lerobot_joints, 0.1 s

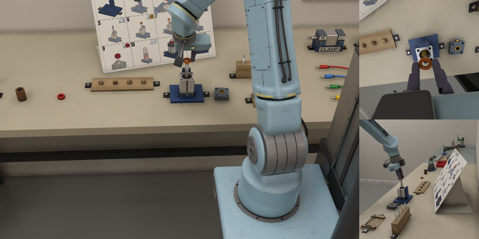R joints 82 25 22 115 -42 36 44, 250 -450 149, 1 -27 -96, -100 0 0, 24. Torso joints 533. Camera 323 706 901, -4 -75 -66, -100 5 1
{"j1.pos": 82.2, "j2.pos": 25.0, "j3.pos": 22.3, "j4.pos": 115.1, "j5.pos": -41.6, "j6.pos": 36.1, "j7.pos": 44.1, "grip.pos": 33, "t1.pos": 533.5}

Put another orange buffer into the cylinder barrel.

{"j1.pos": 81.3, "j2.pos": 25.0, "j3.pos": 21.4, "j4.pos": 115.6, "j5.pos": -42.4, "j6.pos": 35.2, "j7.pos": 45.9, "grip.pos": 1, "t1.pos": 533.5}
